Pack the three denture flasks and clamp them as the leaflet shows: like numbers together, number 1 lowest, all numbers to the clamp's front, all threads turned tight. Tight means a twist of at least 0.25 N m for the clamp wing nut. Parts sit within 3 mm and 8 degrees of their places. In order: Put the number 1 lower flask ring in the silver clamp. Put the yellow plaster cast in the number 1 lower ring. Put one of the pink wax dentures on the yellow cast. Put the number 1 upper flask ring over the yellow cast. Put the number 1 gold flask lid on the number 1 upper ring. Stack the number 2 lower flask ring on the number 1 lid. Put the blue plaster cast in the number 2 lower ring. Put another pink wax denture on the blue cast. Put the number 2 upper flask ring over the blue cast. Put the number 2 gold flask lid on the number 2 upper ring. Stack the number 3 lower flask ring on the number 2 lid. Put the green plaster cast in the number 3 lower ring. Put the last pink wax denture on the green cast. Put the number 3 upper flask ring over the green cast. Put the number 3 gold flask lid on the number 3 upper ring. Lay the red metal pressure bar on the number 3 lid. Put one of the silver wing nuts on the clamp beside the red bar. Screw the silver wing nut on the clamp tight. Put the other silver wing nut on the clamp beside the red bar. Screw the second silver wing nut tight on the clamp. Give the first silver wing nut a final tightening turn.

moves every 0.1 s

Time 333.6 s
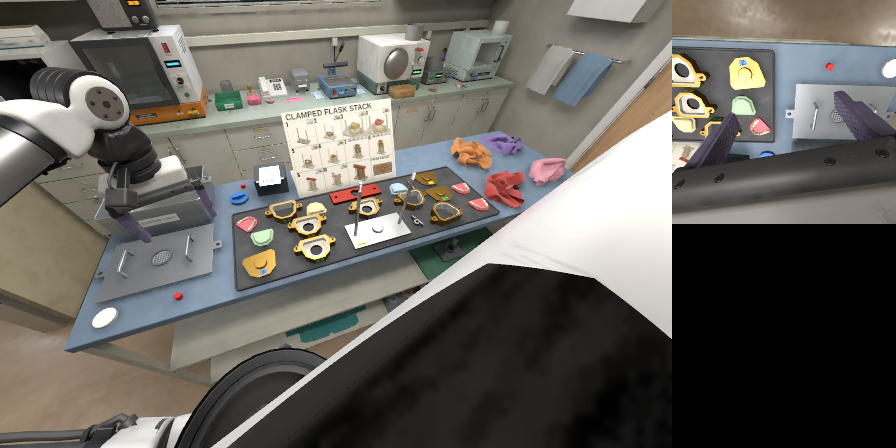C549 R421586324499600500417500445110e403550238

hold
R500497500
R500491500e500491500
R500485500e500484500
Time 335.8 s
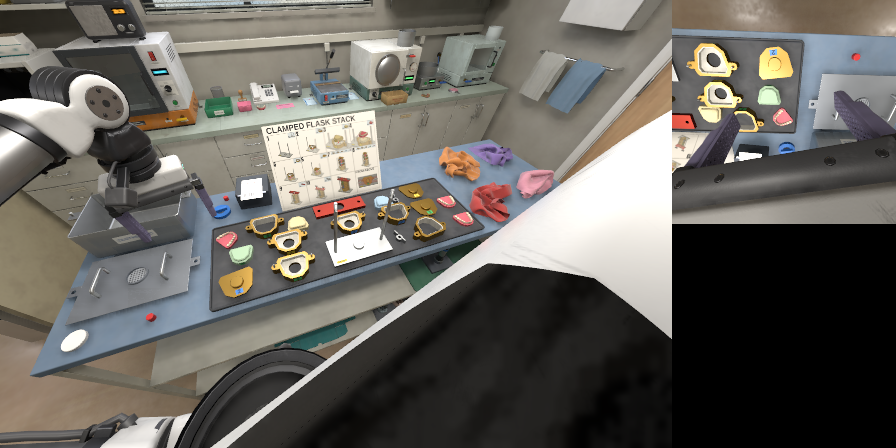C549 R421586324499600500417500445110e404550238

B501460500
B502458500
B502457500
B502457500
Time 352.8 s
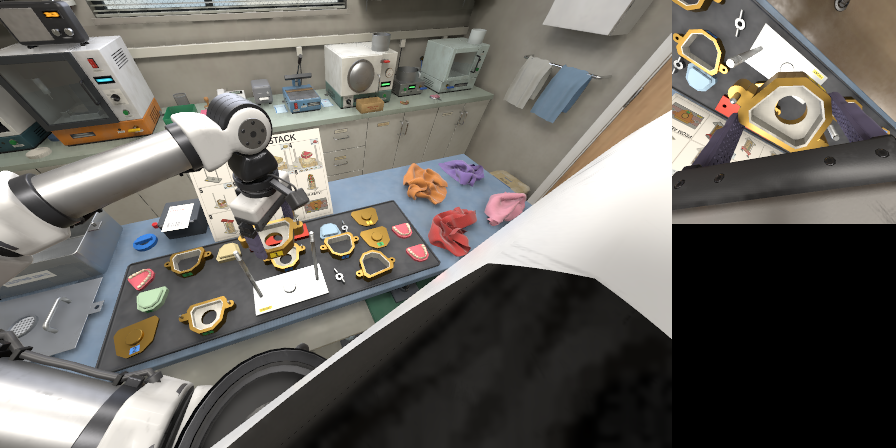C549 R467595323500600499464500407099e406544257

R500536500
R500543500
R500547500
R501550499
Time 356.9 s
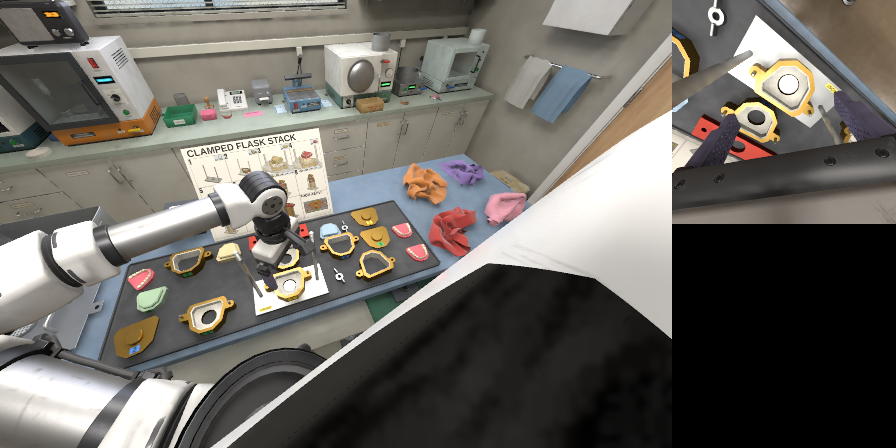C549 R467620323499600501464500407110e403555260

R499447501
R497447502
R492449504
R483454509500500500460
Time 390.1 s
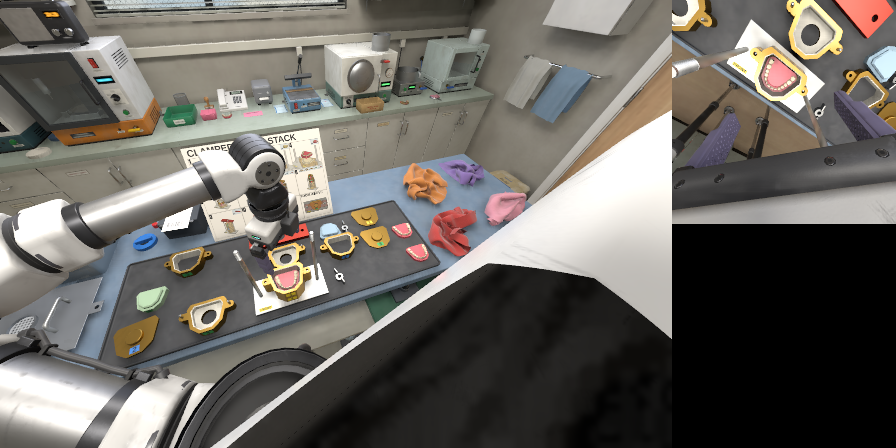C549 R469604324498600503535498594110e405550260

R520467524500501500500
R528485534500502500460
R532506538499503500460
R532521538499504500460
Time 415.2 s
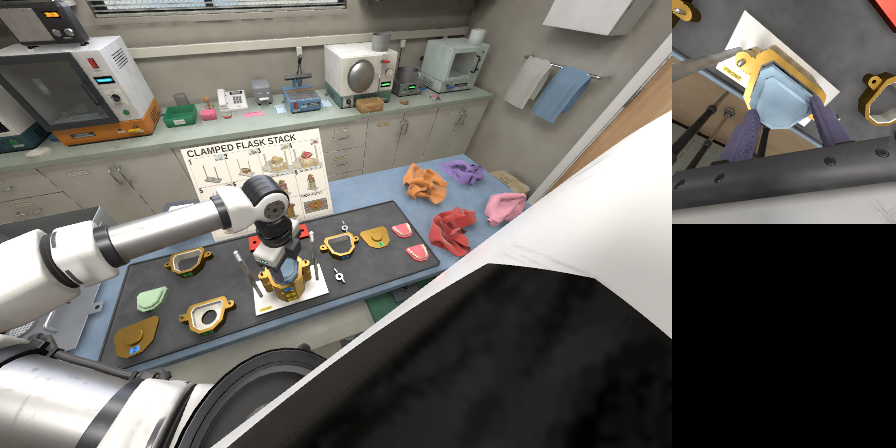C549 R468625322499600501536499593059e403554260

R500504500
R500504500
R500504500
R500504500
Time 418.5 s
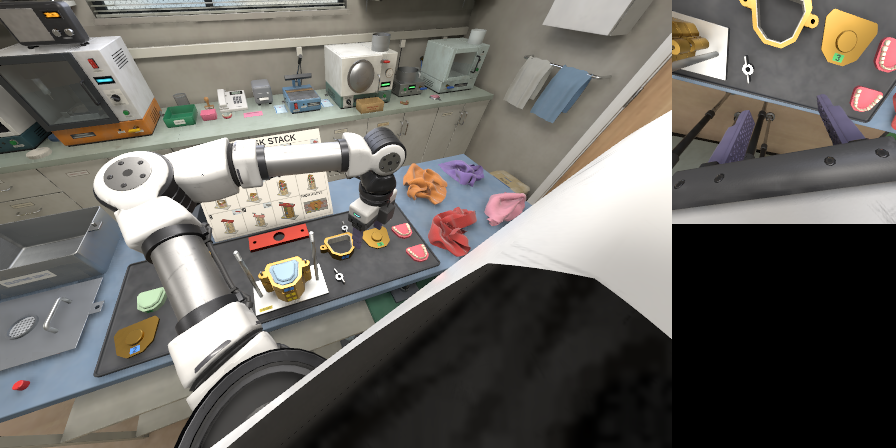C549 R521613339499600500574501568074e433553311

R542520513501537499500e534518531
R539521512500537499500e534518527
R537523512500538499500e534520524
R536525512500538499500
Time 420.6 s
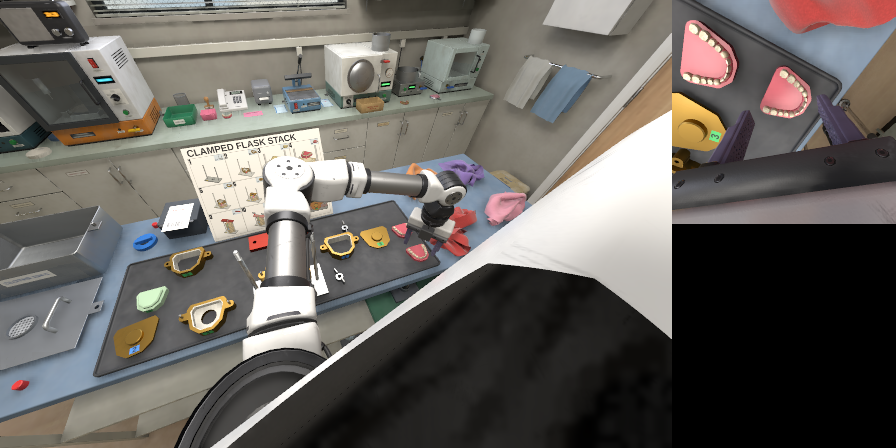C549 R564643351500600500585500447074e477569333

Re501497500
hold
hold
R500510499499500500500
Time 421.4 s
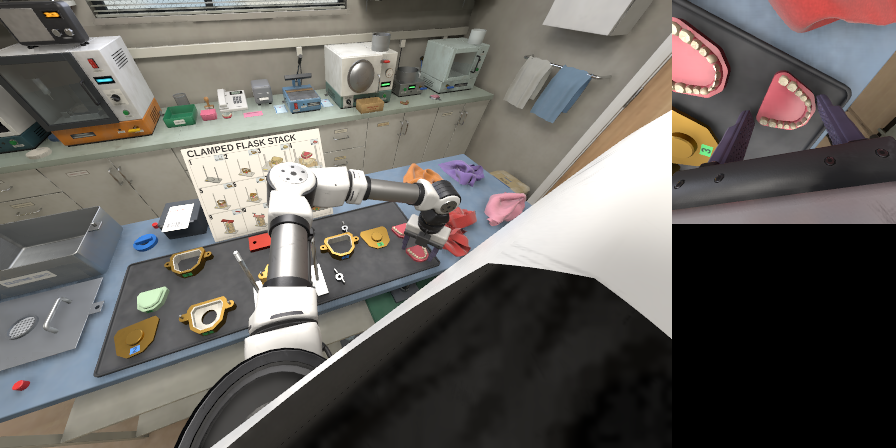C549 R564651351500600499584500446074e478573334

hold
R500500500
R500500501500500500491
hold
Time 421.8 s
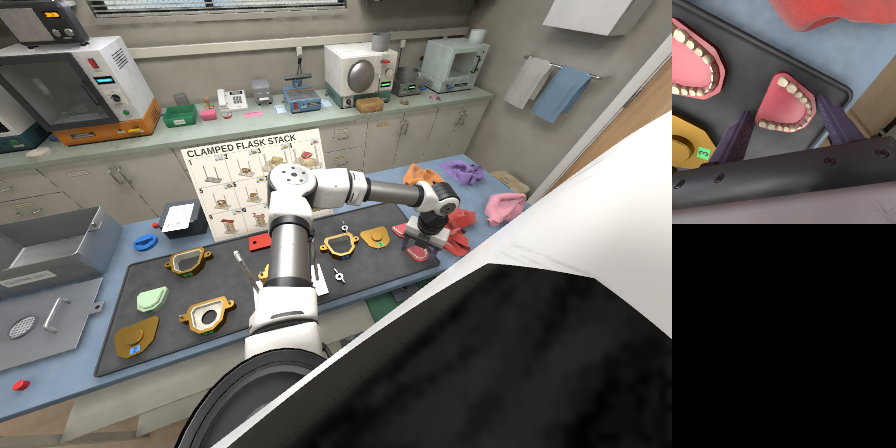C549 R564652351500600499584500446074e478573334

hold
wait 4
R500500500500500500496
hold
hold
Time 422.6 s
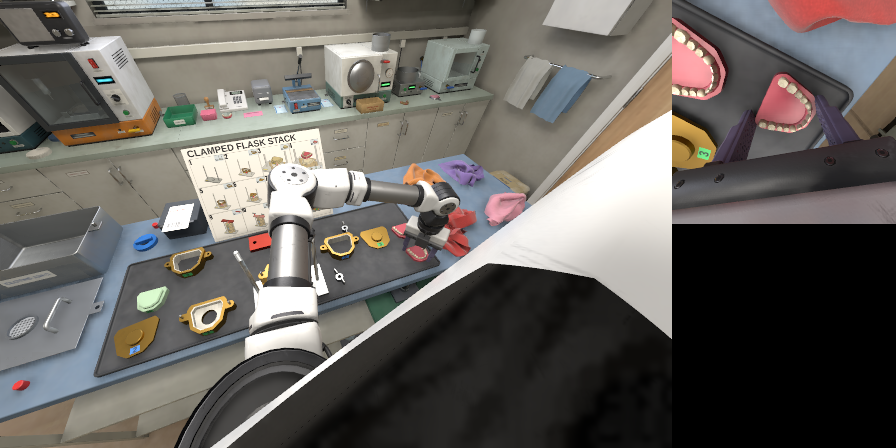C549 R564652351500600499584500446068e478573334

R496487498
R490473497
R481463494
R473459492
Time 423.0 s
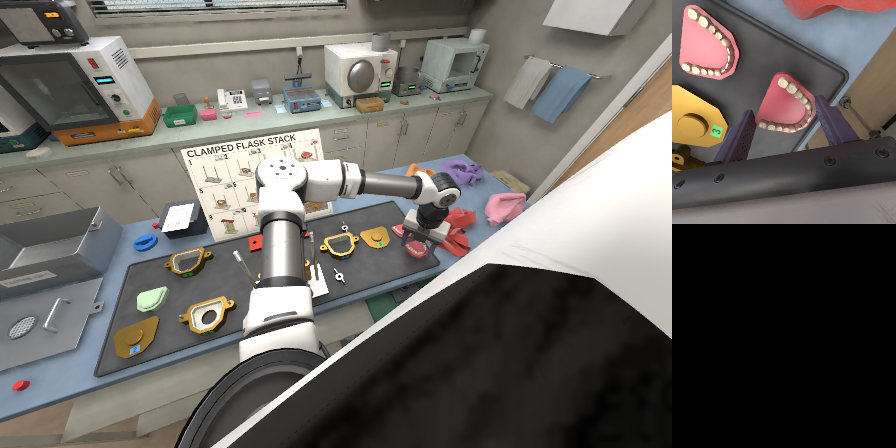C549 R559642350500600500584500446068e472567332

R468457490
R466458490
R465458489
R465458489
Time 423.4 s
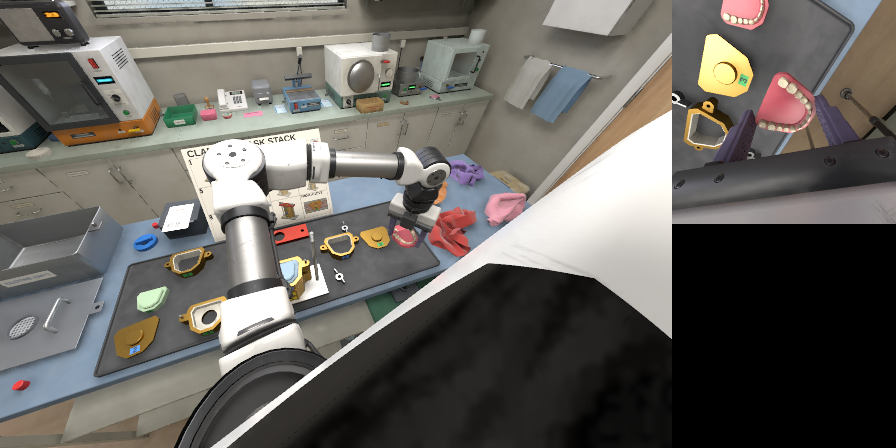C549 R545623345500600500584500446068e457556326

R464459489
R464459490
R464460489
R462462488
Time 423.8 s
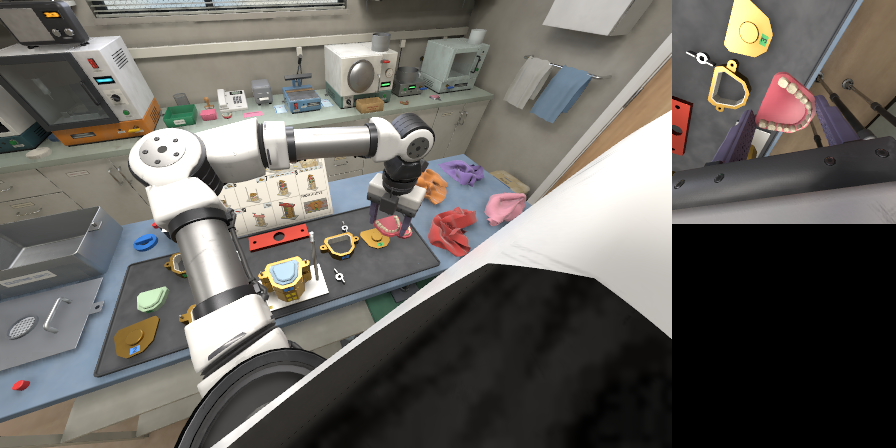C549 R529605341500600500584500446068e442547315

R458466488
R455471487e466496468
R453476486e465501466
R451481485e465504463
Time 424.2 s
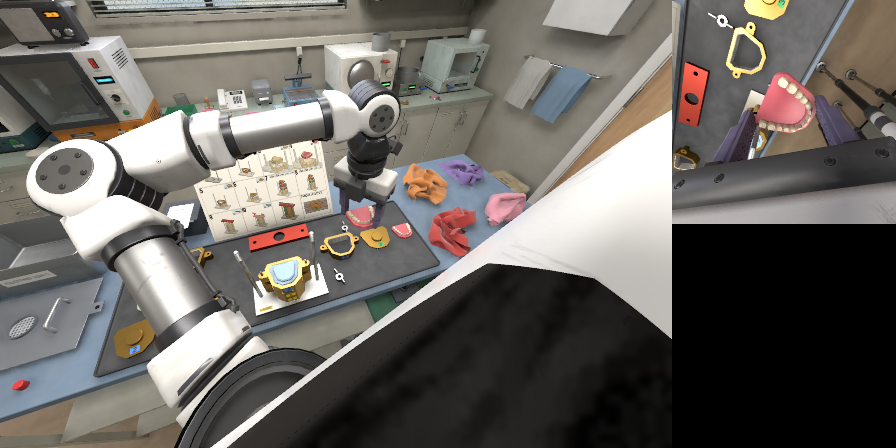C549 R512593336500600500584500446068e427545301

R449488484500501501500
R447494484
R446499485
R447505485e473511450
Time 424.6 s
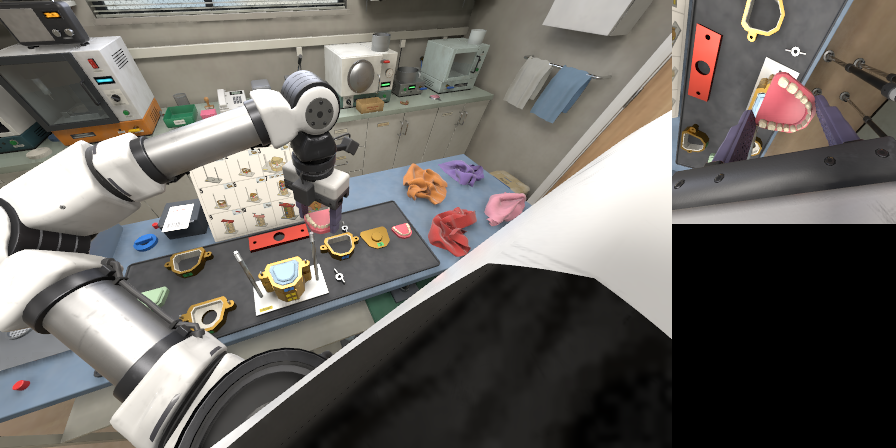C549 R487589328499600500584501446068e412550282

R451515485e477508447
R455525486e481516453
R466536490
R477546493
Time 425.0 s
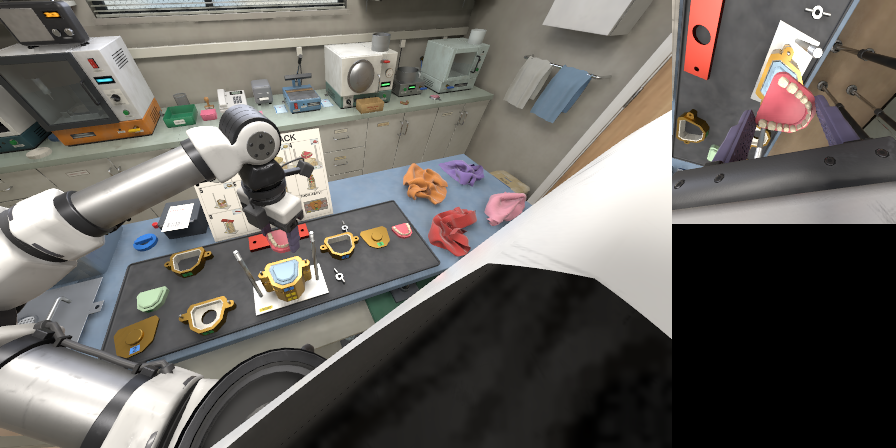C549 R468599322499600500584501446068e403557262

R488551496
R496550499
R500540500
R501528500
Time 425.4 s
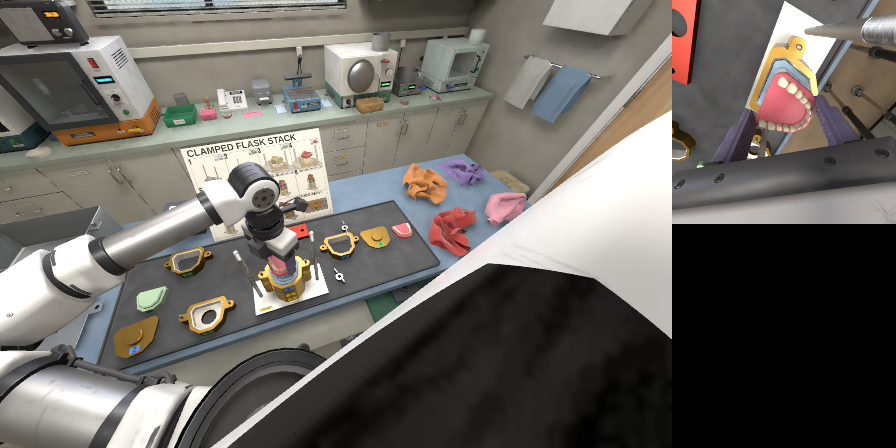C549 R465620321499600499584501445068e401567259

R500515500
hold
hold
hold
R500501500
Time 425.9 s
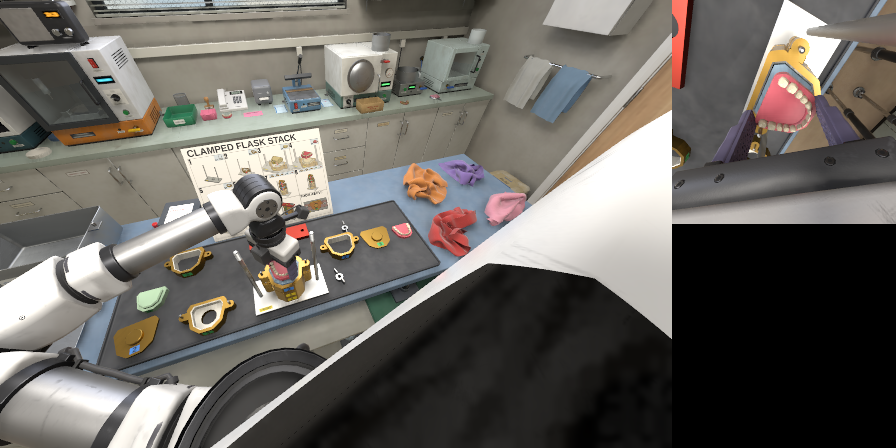C549 R465624321498600500584501445068e400569259

R500503500
R500504500501500500500
R500505501
R499505500
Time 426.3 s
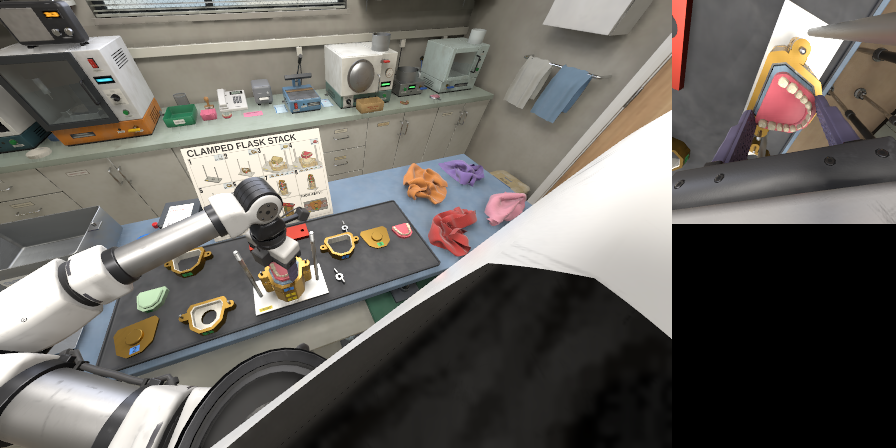C549 R465626321498600501584502445068e400570259

R500505500
R500505500
R500505500
R500504500
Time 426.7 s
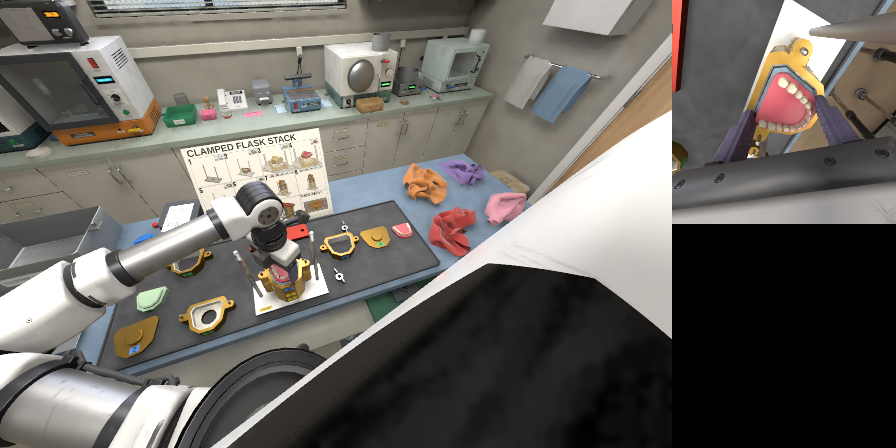C549 R464628321498600500584502445068e400571259

R500500500
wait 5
R500500500500500500510
R500500500500500500506
hold
hold
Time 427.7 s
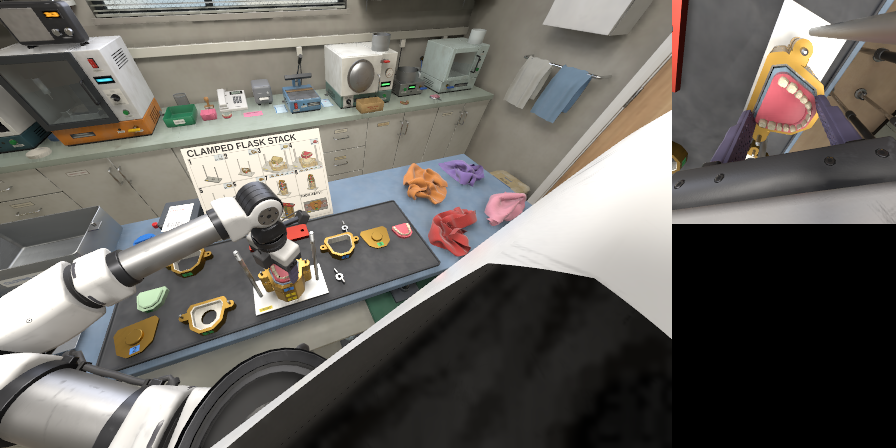C549 R464628321498600500584501445075e400571259

hold
hold
R500499500
R500491500
R500480500
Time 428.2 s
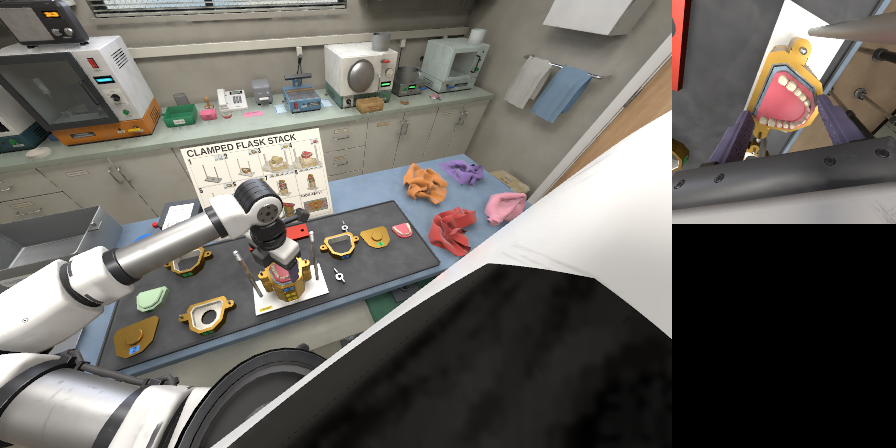C549 R465625321499600501584502445074e400570259

R500467500
R500457500
R501451502
R503449504
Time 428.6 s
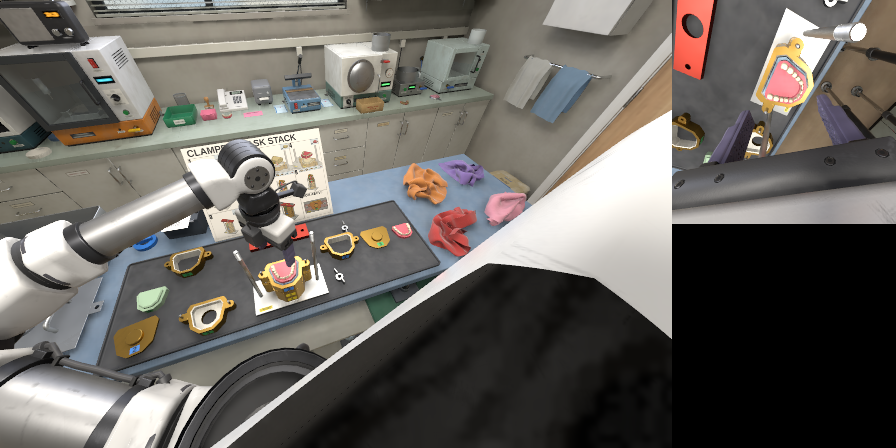C549 R465606322499600501584502446074e401561258

R508452508499500500500
R515456514499500500536
R524470524
R532488531
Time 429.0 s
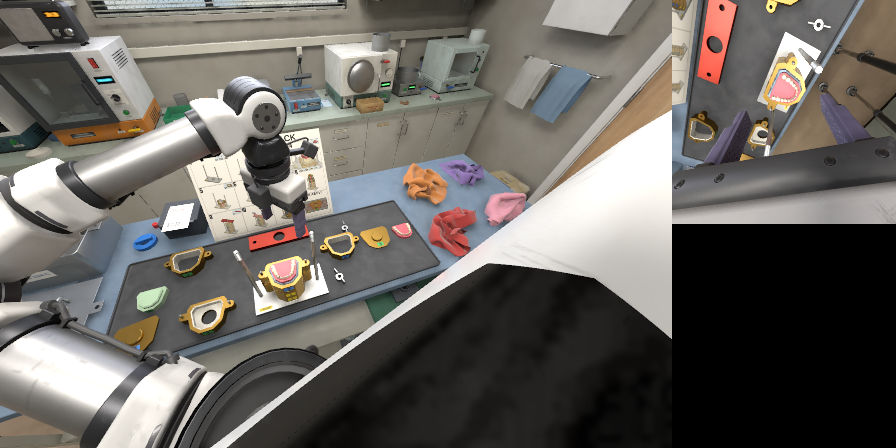C549 R473590330499600500584501445088e407550268

R534508532500499499500
R532522530e517504542
R527533527
R524540523
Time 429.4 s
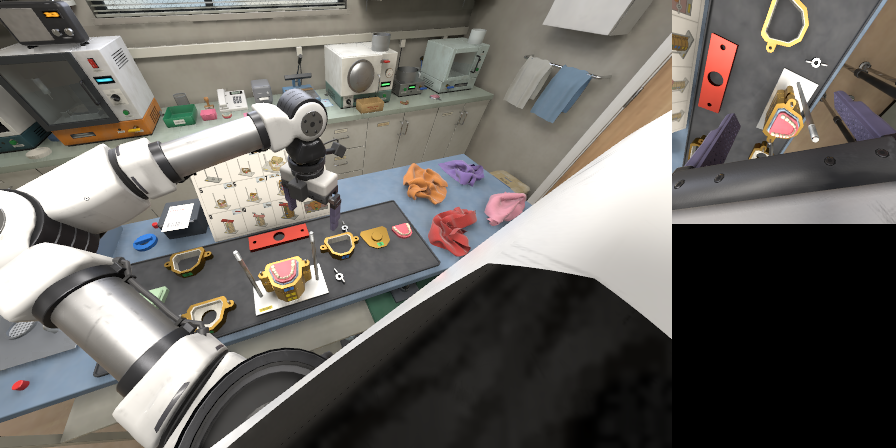C549 R485598341499600500584500446110e414550286

R521544520500499500500
R519545518
R517547516
R516548515501500499500
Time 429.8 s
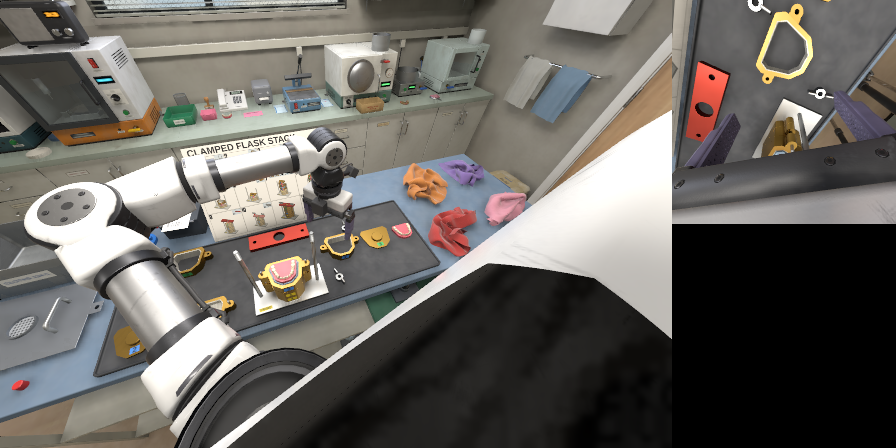C549 R495620350499600499585500447110e420557298

R516547515
R515545514
R511538511
R507529507
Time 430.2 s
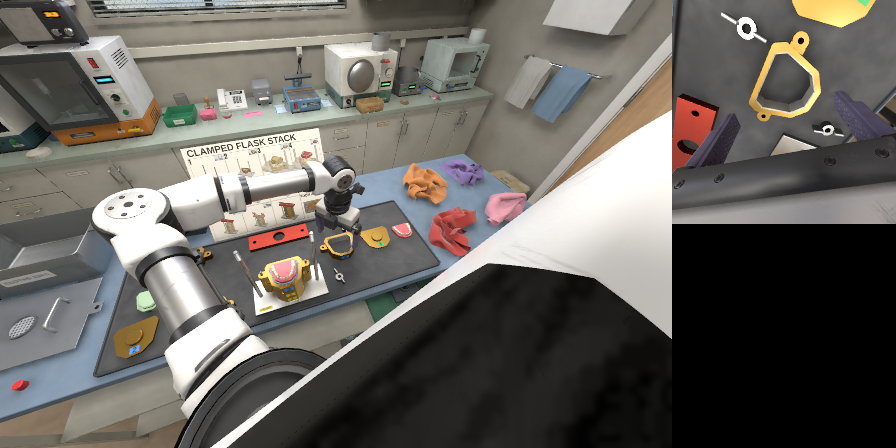C549 R500638355500600499585500447110e425566307

R504517503
hold
hold
hold
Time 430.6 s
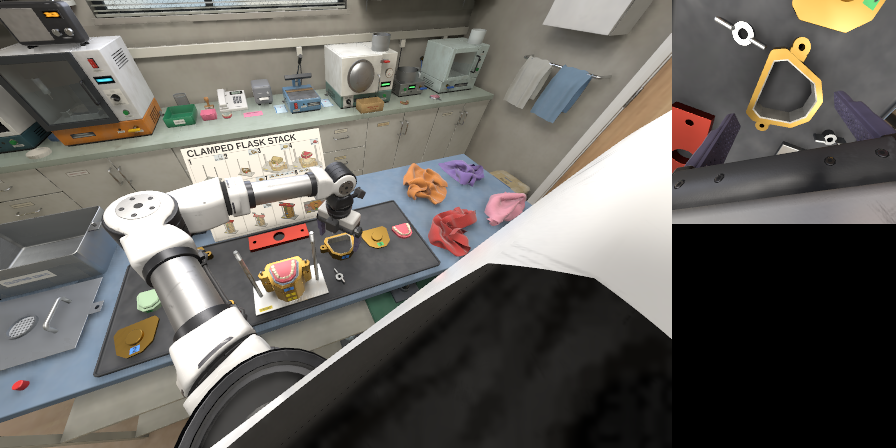C549 R501640356500600500585500447110e426568308

R499509501
R499518501500501500500
R500519501
R500514501
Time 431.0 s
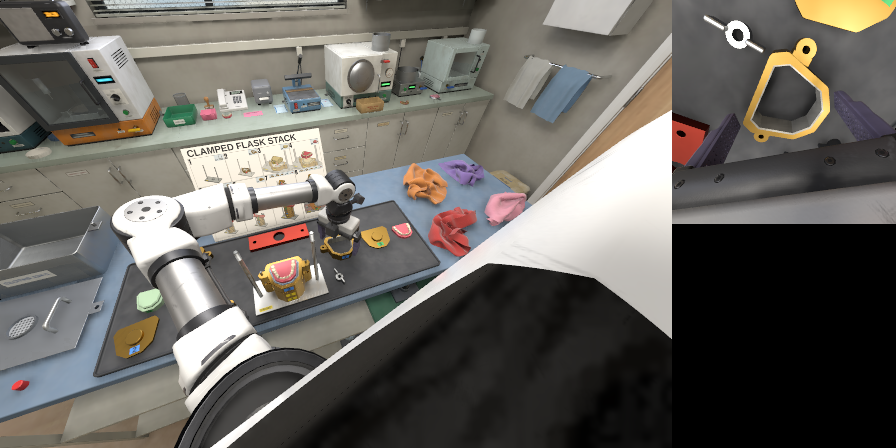C549 R501647356500600500584500446110e426571308

R500508500
hold
hold
R500500500500500500477
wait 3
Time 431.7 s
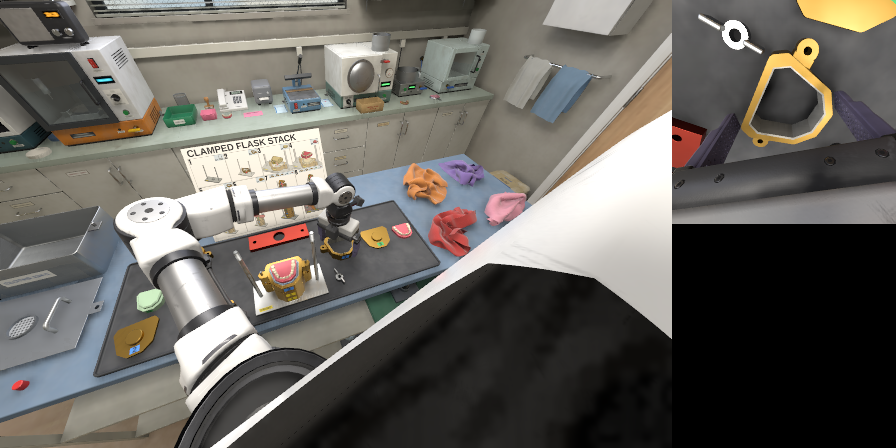C549 R501648356500600500584500446110e426572309

hold
hold
hold
hold
R499487499e497498497
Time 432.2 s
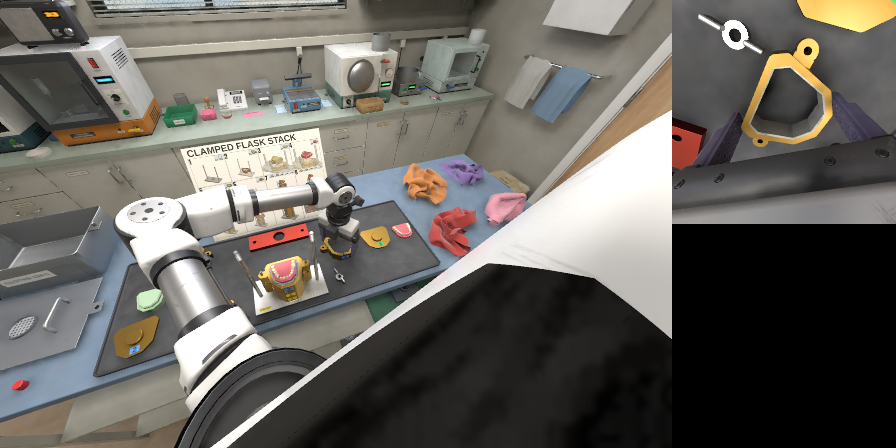C549 R501648356500600500584500446099e426572309

R498473498e496490495
R497460497
R496451496
R495447496
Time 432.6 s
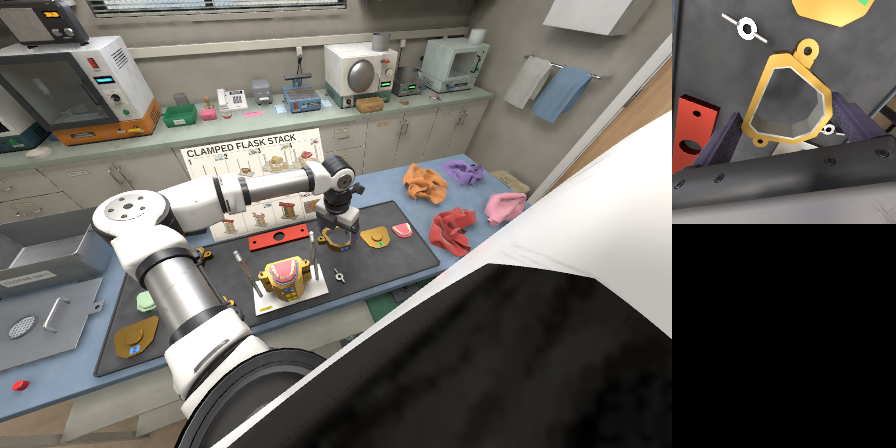C549 R499633355500600500584500446099e424565306

R494447495
R494448495
R493448494
R491449492
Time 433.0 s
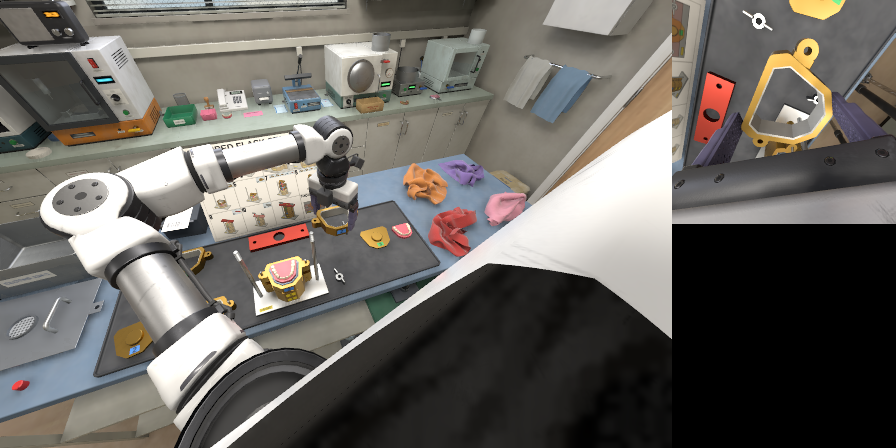C549 R497610353500600500584500446099e423554301

R488450490
R484454485
R478459479
R471469473e482495468
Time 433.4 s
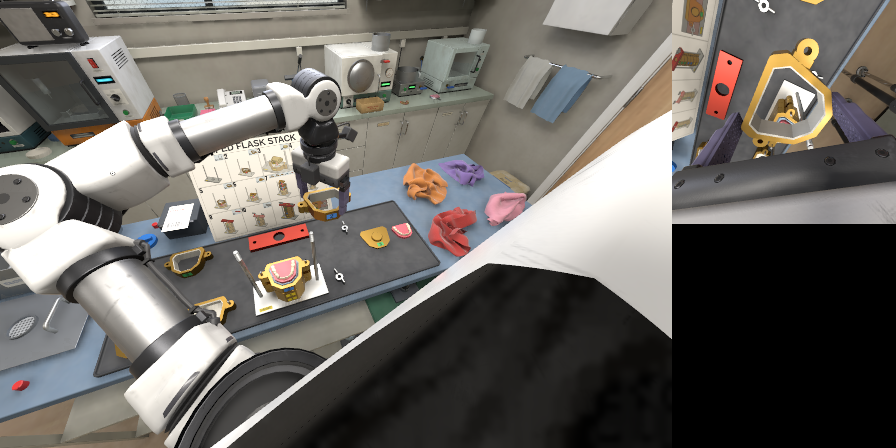C549 R490591346500600500584500446099e419546291

R467479469e478501462
R464492466499500500500e477506458
R463502465e477512456
R466515468
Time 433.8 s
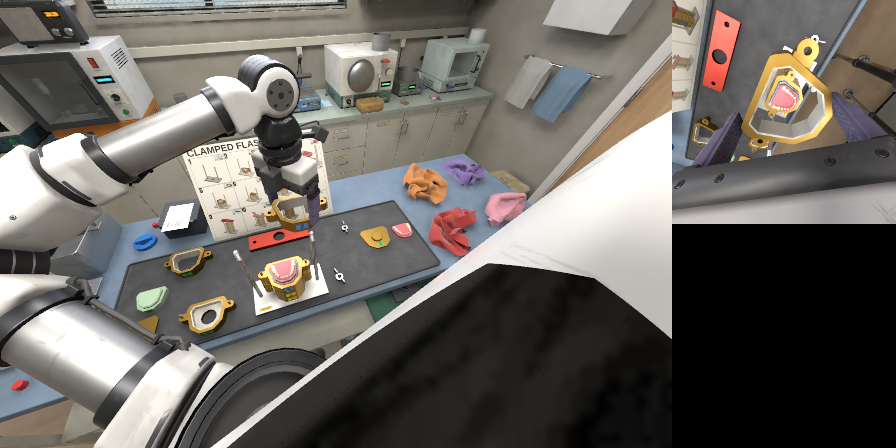C549 R474586331500600499584500446099e409548273

R471526472e483513456
R479537480e489507462
R487544487e492512476
R493547493
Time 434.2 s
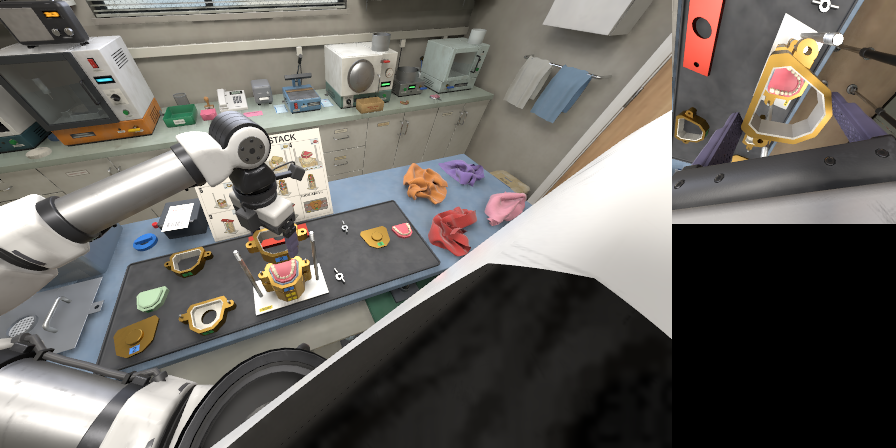C549 R465602322499600499584500446099e403554258

R498545497
R500535499
R501524500
R500512500
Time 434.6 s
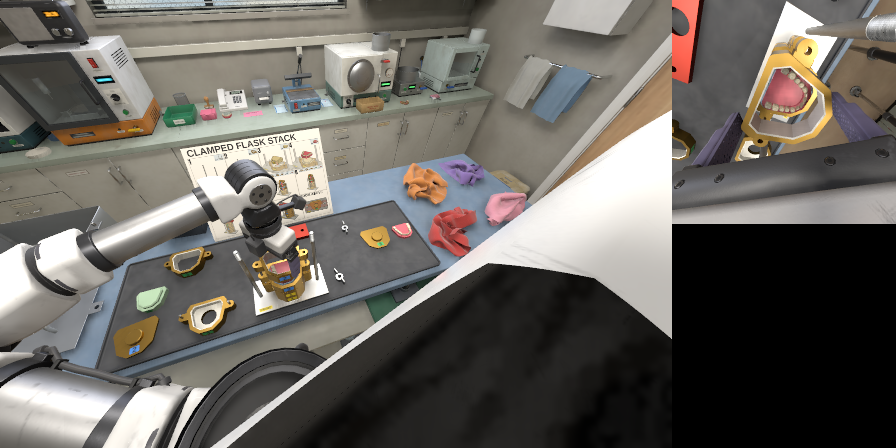C549 R464619322499600499584500446099e401561257

R500502500
hold
hold
hold
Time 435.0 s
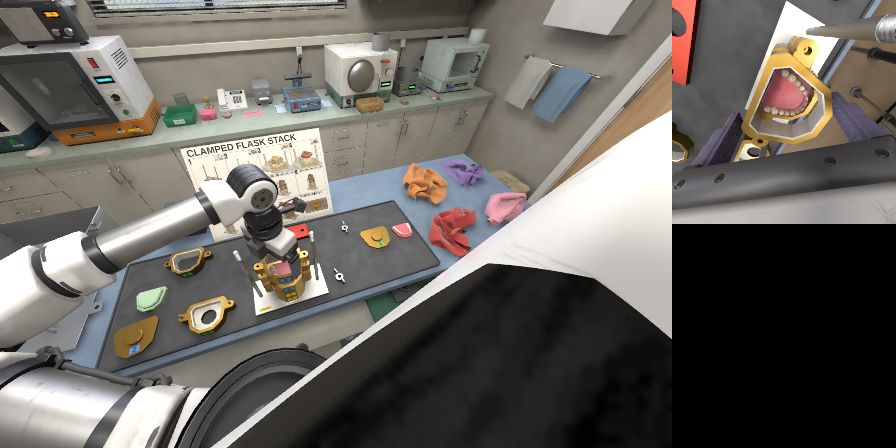C549 R464619322500600499584500446099e401562258

R500500500501500500500
R500501499
R500502499
R501503500
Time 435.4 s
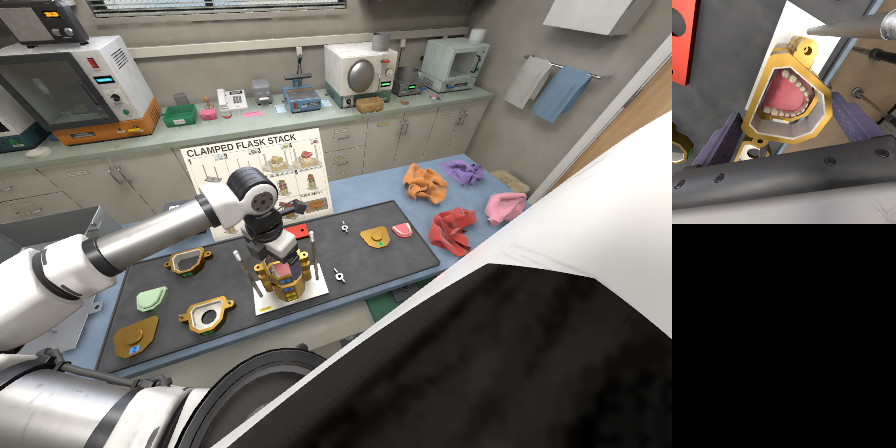C549 R464621322499600500584500446099e401562257

R501503500
R500503500
R500504500
R500504500
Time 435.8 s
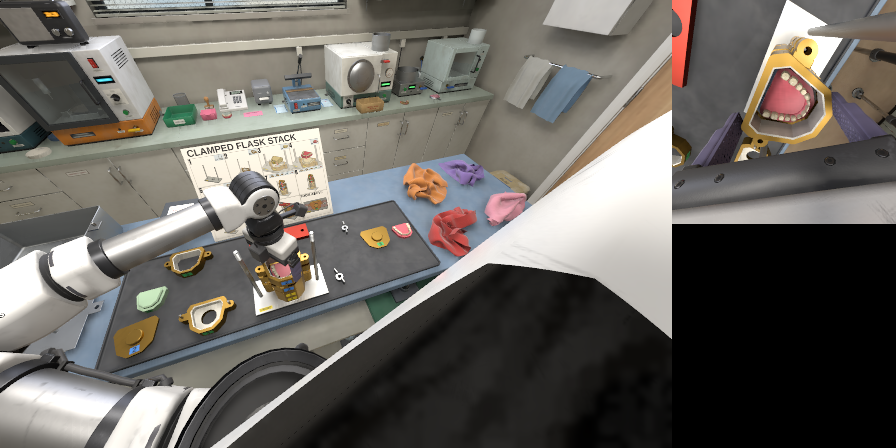C549 R464623322499600500584500446099e401563257

R500503500
R500503499
R500504499
R500503500
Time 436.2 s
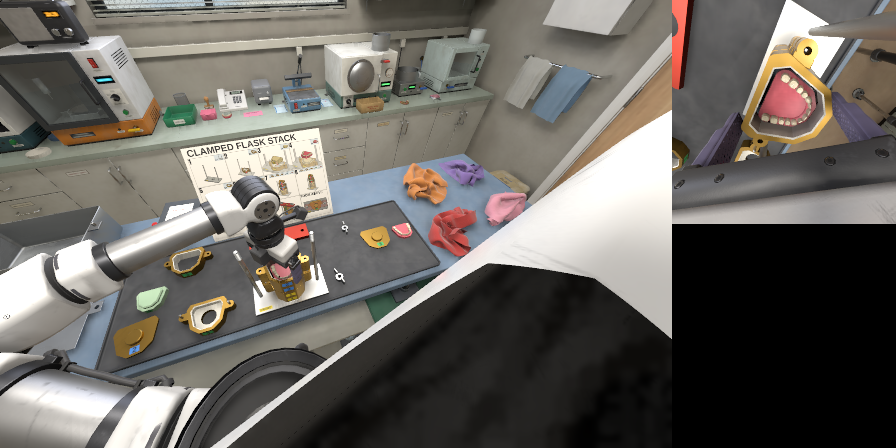C549 R464625322500600500584500446099e401564257

R500501500
hold
hold
R500499500
hold
hold
hold
R500500500500500500511
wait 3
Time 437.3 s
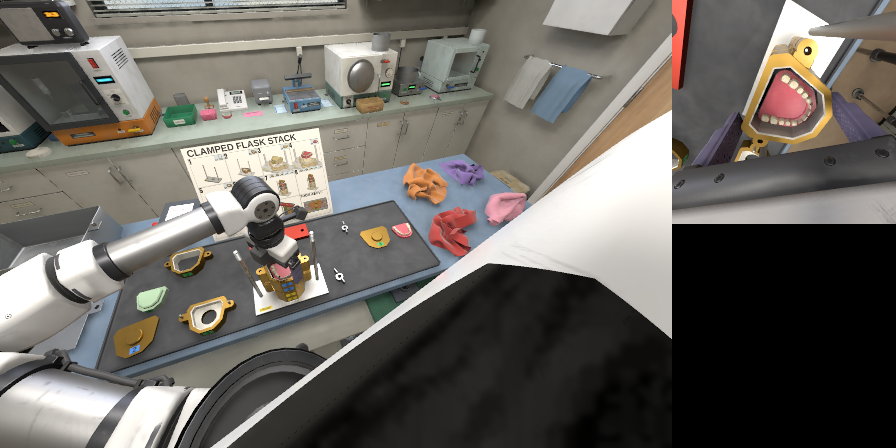C549 R464625322500600500584500446100e401565258

hold
hold
R500496500
R499485499
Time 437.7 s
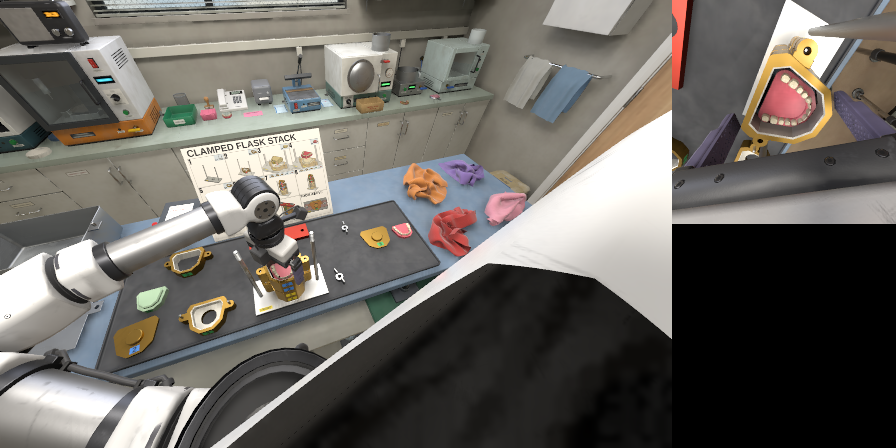C549 R464624322500600500584500446110e401564257

R494473498
R486464495
R475462491
R464469486
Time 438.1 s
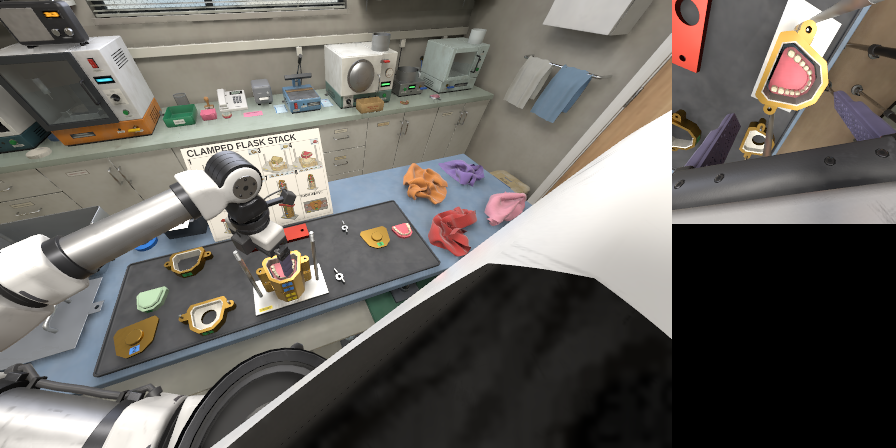C549 R458610319500600500584500446110e401559250

R456480483500500500500
R451490482
R450498481500500500460e504507455
R450504481500500500460e506507458
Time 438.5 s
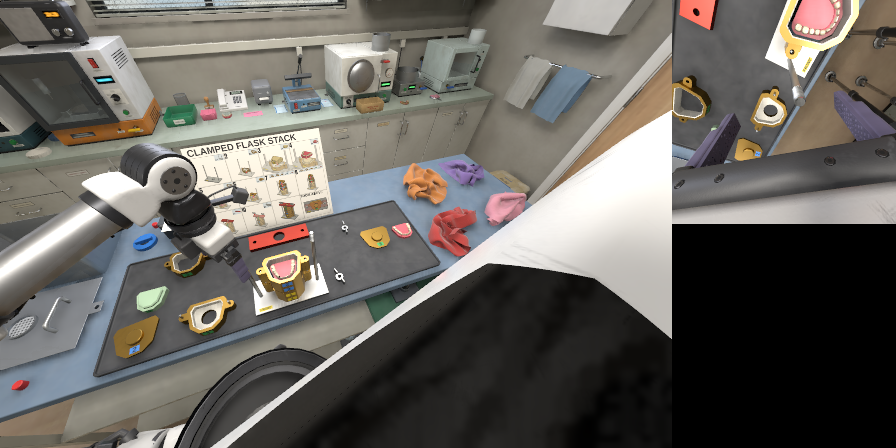C549 R437605311500600500584500446110e402561230

R451509482500499500460
R451513482e508507467
R452518482500498501460e510499469
R454522483500498501463e509502474
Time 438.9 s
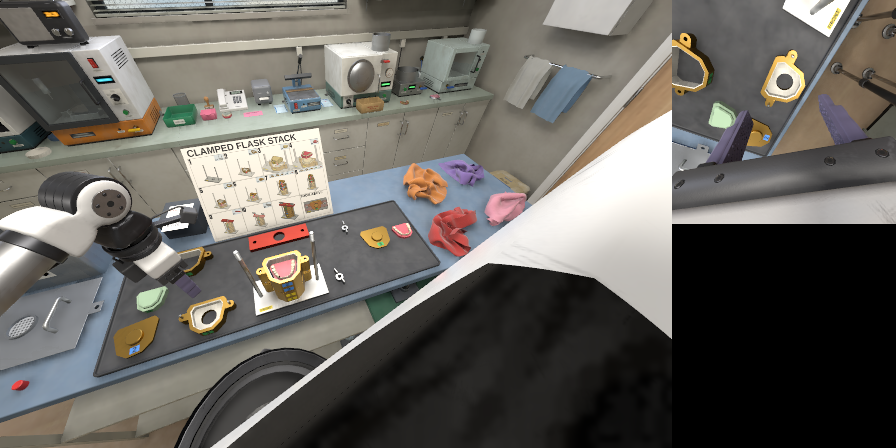C549 R416610303500600500585500447070e405564214

R456526483500498501500
R458529484500497501500
R459531485500497500500
R460532485500498500500
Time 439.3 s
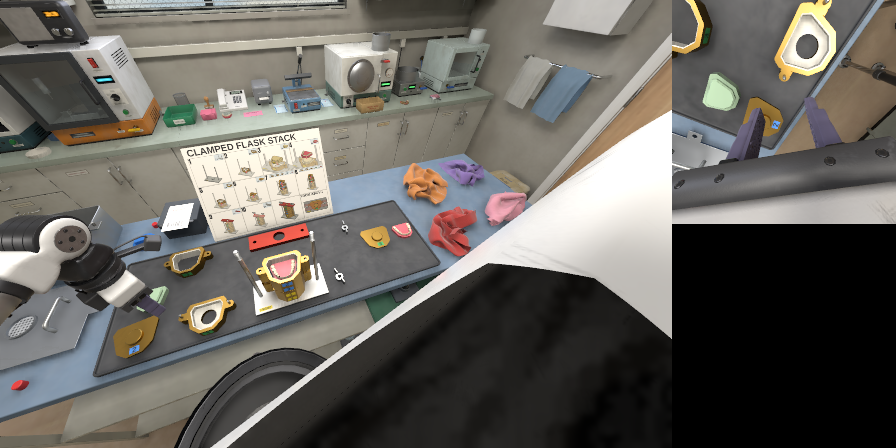C549 R397622296500600500587500451047e407570207

R461533485500498501500
R462534486500498501500
R466532487500498500500
R476527491
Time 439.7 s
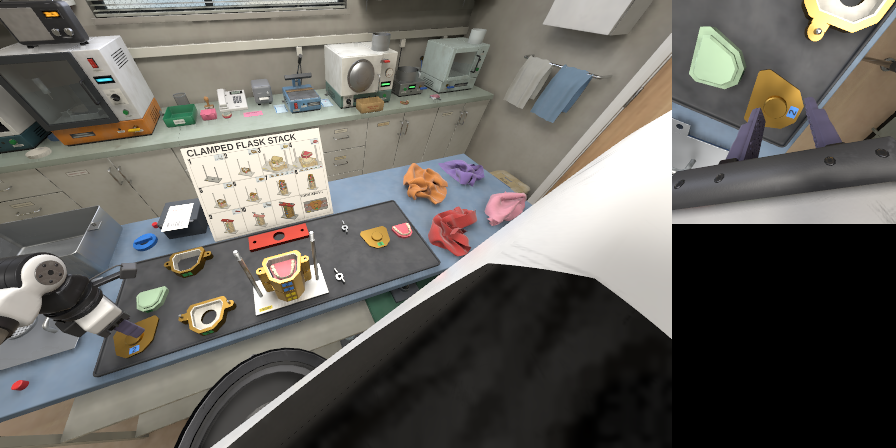C549 R380637290501600500588499453047e408578204

R485519495
R494509498
hold
hold
